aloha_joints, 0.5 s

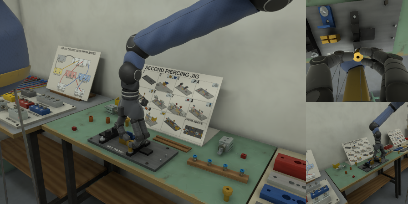R joints 76 57 -115 127 -64 -28 -85, 463 -307 59, -1 0 -100, -49 -87 0, 15, tips 0 -19 157, 15 16 160, -15 22 160. Torso joints 882. Base. Camera -317 -604 521, 91 25 -34, 27 -96 2
[1.327, 1.000, -2.000, 2.224, -1.125, -0.480, -1.486, 0.10, 0.000, -0.019, 0.157, 0.015, 0.016, 0.160, -0.015, 0.022, 0.160, 0.882, 0.000, 0.000, 0.000]

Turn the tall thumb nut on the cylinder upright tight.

[1.296, 1.003, -1.963, 2.225, -1.145, -0.486, -0.591, 0.00, 0.000, -0.004, 0.148, 0.015, 0.001, 0.152, -0.015, 0.004, 0.152, 0.883, 0.000, 0.000, 0.000]
